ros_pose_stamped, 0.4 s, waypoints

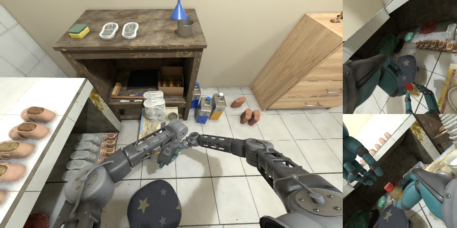R 375 -81 397, -55 81 -20, 83 56 1, 32, tips 15 23 124, 21 70 125, 4 70 125, -12 68 121. L 369 -70 487, -1 -1 -100, 53 -85 1, 36, tips 15 -21 124, 24 -72 125, 6 -72 125, -10 -40 66. Base. Camera 222 -32 1177, 47 -25 -85, -46 -89 0
right_pose: {position: {x: 0.3754, y: -0.0814, z: 0.3971}, orientation: {x: -0.359, y: -0.686, z: -0.299, w: 0.557}}
right_gripper: {position: 0.0321}
right_thumb: {thumb_x: 0.0148, thumb_y: 0.0231, thumb_z: 0.1241}
right_index: {index_x: 0.0209, index_y: 0.0703, index_z: 0.1251}
right_middle: {middle_x: 0.0040, middle_y: 0.0701, middle_z: 0.1251}
right_ring: {ring_x: -0.0123, ring_y: 0.0685, ring_z: 0.1214}
left_pose: {position: {x: 0.3691, y: -0.0699, z: 0.4869}, orientation: {x: 0.961, y: 0.277, z: -0.005, w: 0.004}}
left_gripper: {position: 0.0360}
left_thumb: {thumb_x: 0.0151, thumb_y: -0.0212, thumb_z: 0.1239}
left_index: {index_x: 0.0236, index_y: -0.0722, index_z: 0.1250}
left_middle: {middle_x: 0.0061, middle_y: -0.0723, middle_z: 0.1248}
left_ring: {ring_x: -0.0100, ring_y: -0.0402, ring_z: 0.0665}
base: {forward: 0.0000, left: 0.0000, turn_left: 0.000}

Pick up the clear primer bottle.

right_pose: {position: {x: 0.3712, y: -0.0769, z: 0.3987}, orientation: {x: -0.348, y: -0.692, z: -0.289, w: 0.563}}
right_gripper: {position: 0.0173}
right_thumb: {thumb_x: 0.0151, thumb_y: 0.0541, thumb_z: 0.1131}
right_index: {index_x: 0.0202, index_y: 0.0514, index_z: 0.1192}
right_middle: {middle_x: 0.0040, middle_y: 0.0599, middle_z: 0.1213}
right_ring: {ring_x: -0.0124, ring_y: 0.0641, ring_z: 0.1205}
left_pose: {position: {x: 0.3679, y: -0.0704, z: 0.4868}, orientation: {x: 0.961, y: 0.278, z: -0.006, w: 0.005}}
left_gripper: {position: 0.0364}
left_thumb: {thumb_x: 0.0152, thumb_y: -0.0209, thumb_z: 0.1240}
left_index: {index_x: 0.0236, index_y: -0.0724, index_z: 0.1249}
left_middle: {middle_x: 0.0061, middle_y: -0.0724, middle_z: 0.1249}
left_ring: {ring_x: -0.0099, ring_y: -0.0402, ring_z: 0.0666}
base: {forward: 0.0001, left: 0.0001, turn_left: 0.000}
